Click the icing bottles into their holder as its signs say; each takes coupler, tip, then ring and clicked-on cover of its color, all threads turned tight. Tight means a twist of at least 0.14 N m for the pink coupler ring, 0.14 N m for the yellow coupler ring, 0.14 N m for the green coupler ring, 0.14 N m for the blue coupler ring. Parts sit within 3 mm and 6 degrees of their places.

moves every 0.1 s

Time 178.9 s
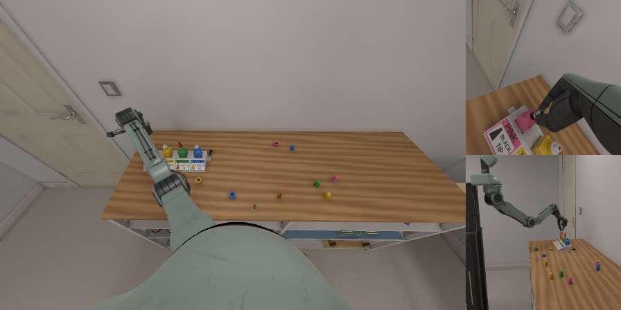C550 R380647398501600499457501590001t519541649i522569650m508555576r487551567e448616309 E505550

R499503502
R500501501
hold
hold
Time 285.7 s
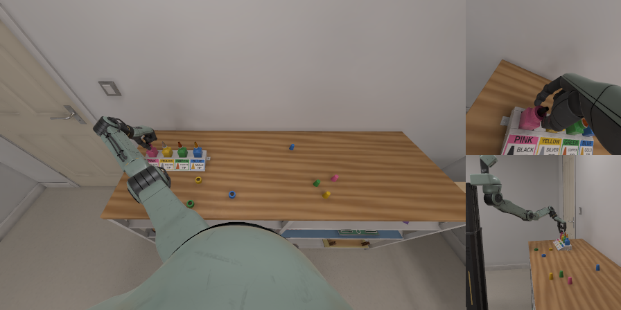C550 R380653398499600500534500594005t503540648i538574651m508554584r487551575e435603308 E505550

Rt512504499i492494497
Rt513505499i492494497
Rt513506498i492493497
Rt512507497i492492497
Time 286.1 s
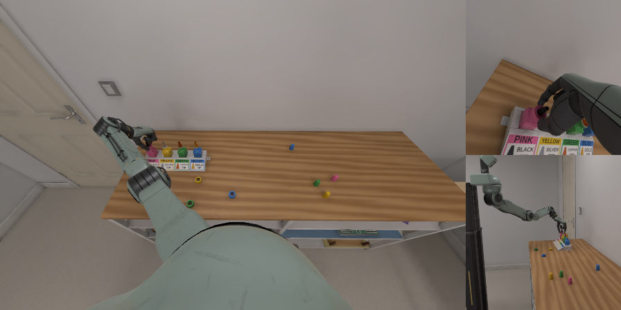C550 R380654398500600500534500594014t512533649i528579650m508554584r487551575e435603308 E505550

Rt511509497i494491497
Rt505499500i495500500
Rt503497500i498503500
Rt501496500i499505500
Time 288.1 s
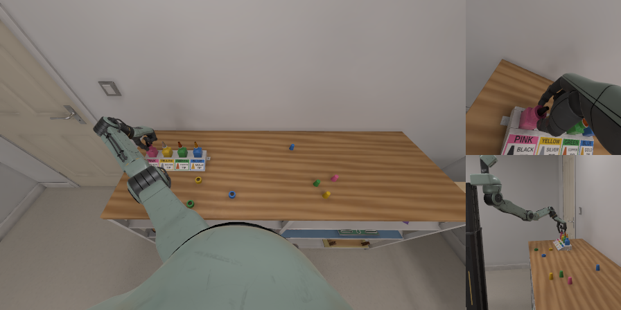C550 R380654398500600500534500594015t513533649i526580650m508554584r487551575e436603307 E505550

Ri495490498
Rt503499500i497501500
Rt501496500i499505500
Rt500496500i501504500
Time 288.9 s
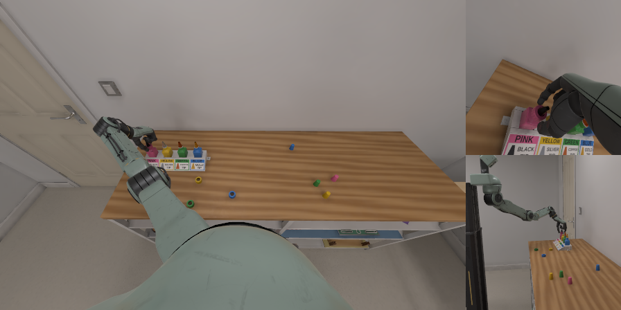C550 R380654398499600500534500594018t505530649i535581651m508554584r487551575e435603307 E505550

Rt494510500i505491499
Rt503511499i497490498
Rt508511499i493489497
Rt509506500i494492498
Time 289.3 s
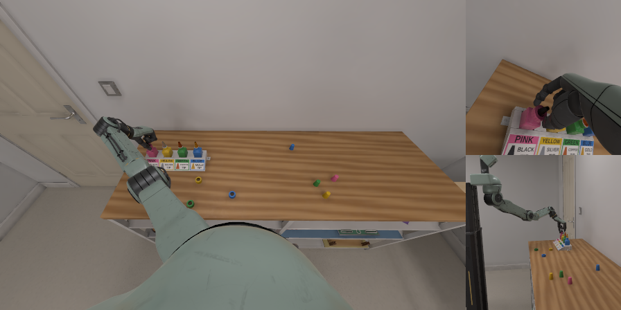C550 R380654398499600500534500594002t500542648i540572650m508554584r487551575e436603307 E505550

Rt509504500i494493498
Rt510503500i494493498
Rt511503499i493494497
Rt512504499i492494497
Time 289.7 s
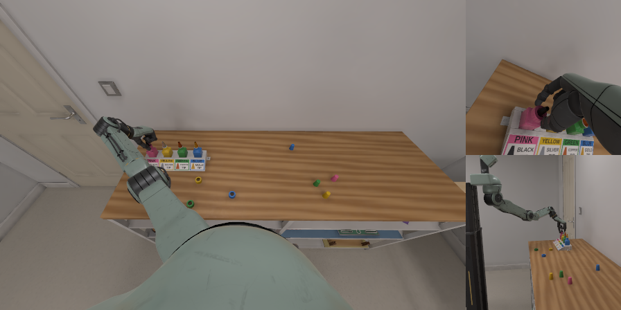C550 R380654398499600500534500594008t504538648i536575651m508554584r487551575e435603307 E505550

Rt513505498i491494497
Rt513506498i491493497
Rt512508498i492491498
Rt510509498i494490498
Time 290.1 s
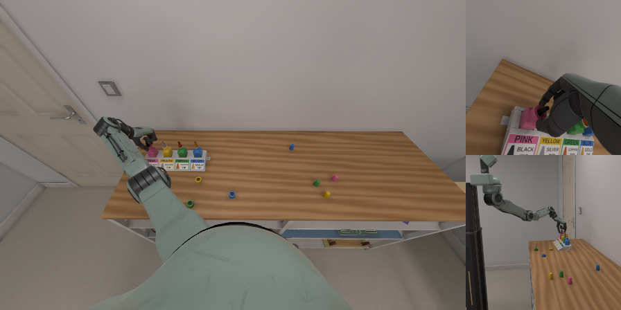C550 R380654398500600500534500594016t515532649i525580650m508554584r487551575e436603307 E505550

Rt504499500i496500500
Rt502497499i499503499
Rt501495499i500505499
R500500500t497497500i504503500
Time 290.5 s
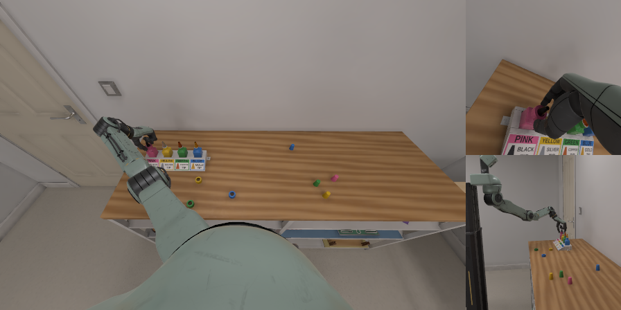C550 R380654398499600500534500594020t519529648i521582650m508554584r487551575e435603307 E505550

Rt489500500i511499500
Rt482506500i516494500
Rt483510500i516490500
Rt491510500i509491500
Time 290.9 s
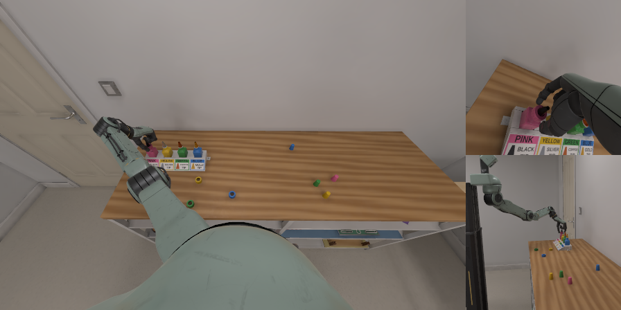C550 R380654398499600500534500594015t501532649i538579650m508554584r487551575e435603308 E505550

Rt500511500i500491499
Rt507511500i494490498
Rt508510499i493489497
Rt508505500i494492498
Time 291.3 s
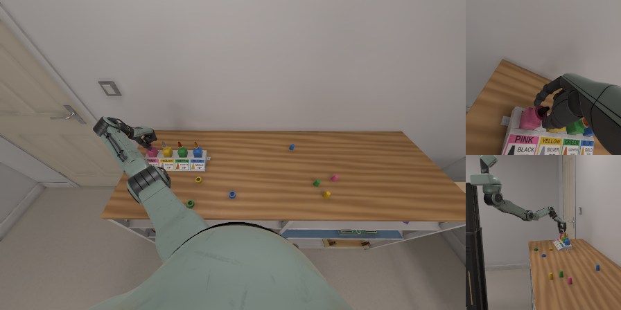C550 R380654398499600500534500594003t501541649i539573650m508554584r487551575e436603307 E505550

Rt509504500i494493498
Rt511503499i493494497
Rt512503499i492494497
Rt512504498i491494497
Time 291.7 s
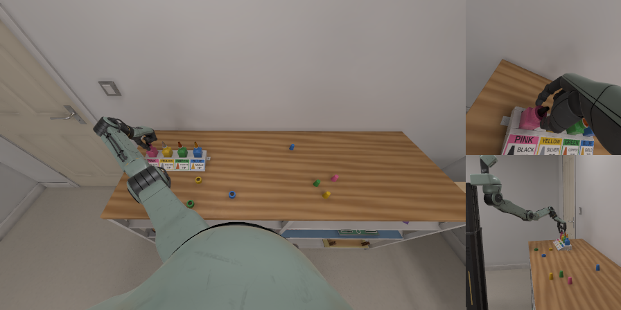C550 R380654398499600500534500594009t506537649i534577650m508554584r487551575e435603307 E505550

Rt513506498i491493497
Rt512507498i492492498
Rt511509498i494491498
Ri496490498
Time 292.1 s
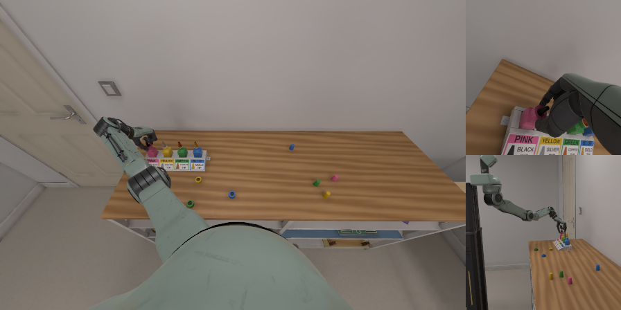C550 R380654398500600500534500594016t517532649i523580651m508554584r487551575e436603307 E505550

Rt503498499i498502499
Rt501495499i499505499
R500500500t499496500i502504500
Rt492499500i508501500
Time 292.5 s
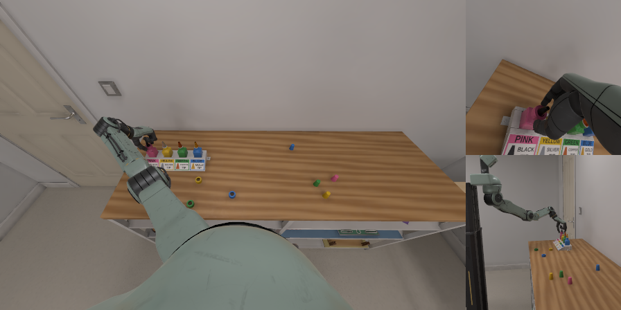C550 R380654398499600501534500594022t519528648i521584650m508554584r487551575e436603307 E505550

Rt484504500i515496500
Rt481509500i517492500
Rt487510500i512491500
Rt497510500i504491500
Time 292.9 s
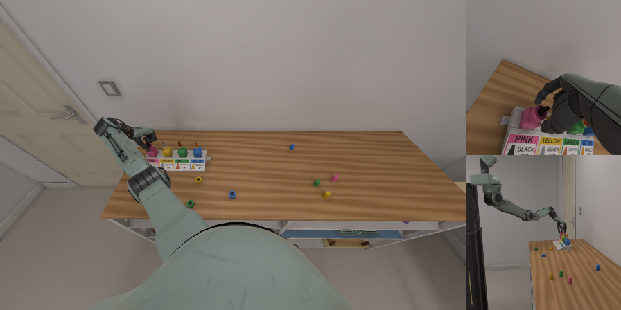C550 R380654398499600500534500594012t498534649i540577650m508554584r487551575e436603307 E505550

Rt505511500i496490499
Rt509511499i493489497
Rt509505500i494492498
hold
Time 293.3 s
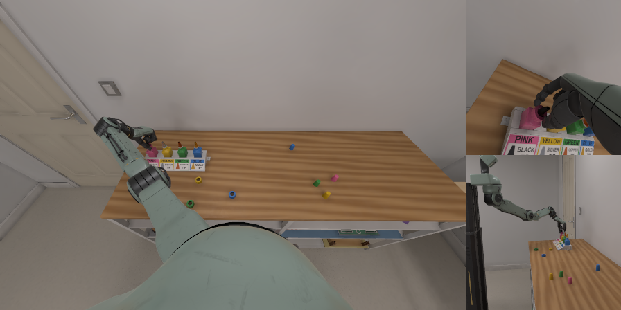C550 R380654398499600500534500594003t501541648i539573650m508554584r487551575e436603307 E505550

Ri495492498
Ri495492497
Rt508505499i494492497
Rt508504499i494492497
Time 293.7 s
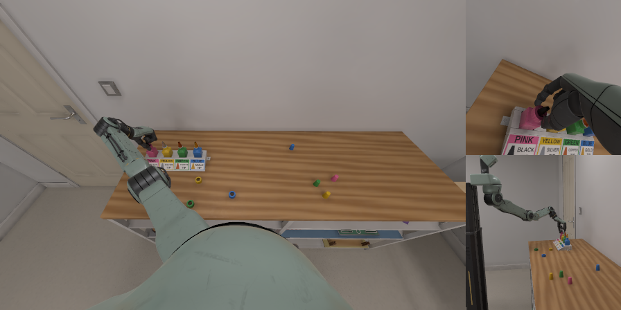C550 R380654398499600500534500594006t503539649i537575651m508554584r487551575e436603307 E505550

Rt509505499i495492497
Ri495492497
Rt508506499
Rt505508498i497491497
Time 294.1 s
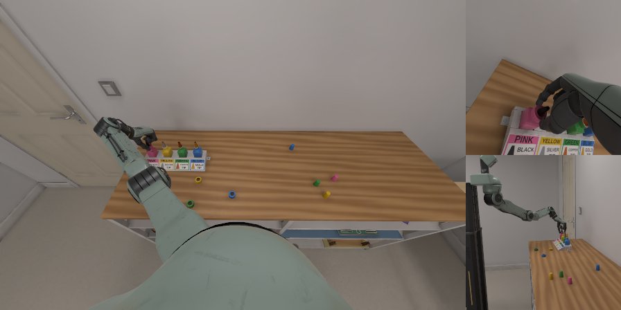C550 R380654398499600500534500594010t506536649i534577651m508554584r487551575e436603307 E505550

Rt500503499i500496498
Rt497497500i503501500
Rt497496500i502503500
Rt501494500i497504500
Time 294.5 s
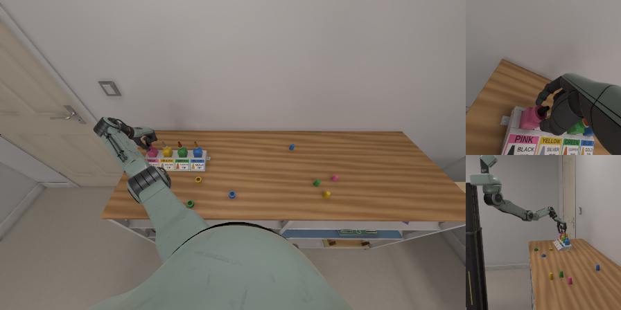C550 R380654398499600500534500594013t504534648i536579650m508554584r487551575e436603307 E505550

Rt508494500i492506500
Rt513494500i488505500
Rt512496500i489503500
Rt498501500i502499500m500500501r500499501
